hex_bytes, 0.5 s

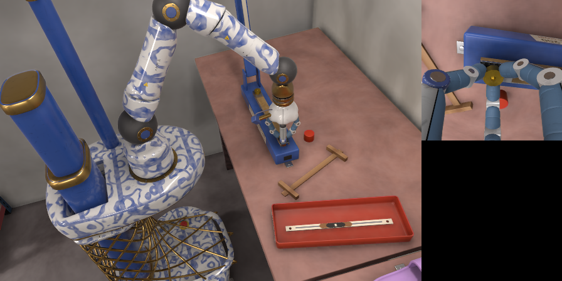R 114 803 777, 1 100 0, 16 0 99, 18, tips 0 -16 145, 17 9 143, -13 9 145. Camera 1662, -10 71 70, 99 15 0

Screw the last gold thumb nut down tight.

8017FF7F77FB808A76FA18008008008008008007E97E27FF
